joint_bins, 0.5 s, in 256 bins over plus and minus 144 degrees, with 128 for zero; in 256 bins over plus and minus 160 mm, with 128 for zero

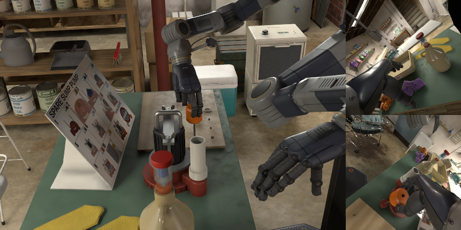R joints 48 55 -83 90 85 -75 -56, 434 -100 187, -3 0 -100, -1 100 0, 42, tips 14 17 124, 24 74 126, 7 73 125, -10 43 56, -22 42 50. L joints -3 51 79 120 0 -114 -80, 389 427 311, 26 8 -96, -96 1 -26, 96, tips 15 12 123, 21 -106 124, 4 -106 125, -13 -107 122, -28 -104 102. Torso joints 730. Base. Camera 670 916 789, -14 -85 -51, -98 19 -5

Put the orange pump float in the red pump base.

128 127 127 127 127 129 127 72 128 128 128 128 128 128 128 128 128 128 128 128 128 128 128 128 128 128 128 128 128 128 255 128 128 128 128 128 128 128 128 128 128 128 128 128 128 128 128 128 128 128
